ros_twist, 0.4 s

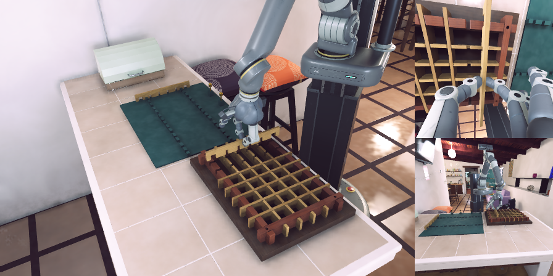R 539 -158 127, -9 -13 -99, -54 -83 16, 2, tips 0 -14 175, 30 101 174, 0 11 178, -30 94 176. Base. Camera 1379 244 794, -68 -45 -58, -51 86 -6

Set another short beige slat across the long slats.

twist: {linear: {x: 0.035, y: 0.065, z: -0.033}, angular: {x: 0.01, y: -0.01, z: 0.00}}
gripper: {position: 0.000}
thumb: {thumb_x: 0.000, thumb_y: 0.000, thumb_z: 0.000}
index: {index_x: 0.000, index_y: 0.000, index_z: 0.000}
middle: {middle_x: 0.000, middle_y: 0.000, middle_z: 0.000}
ring: {ring_x: 0.000, ring_y: 0.000, ring_z: 0.000}
cmd_vel: {linear: {x: 0.000, y: 0.000}, angular: {z: 0.000}}
